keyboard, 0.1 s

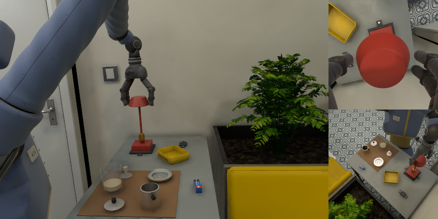R -135 211 1158, 1 100 1, -91 0 42, 110, tips 0 -67 177, 15 66 178, -15 66 178. Base. Camera 1279, -1 22 98, 100 6 0

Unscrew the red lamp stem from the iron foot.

> e11
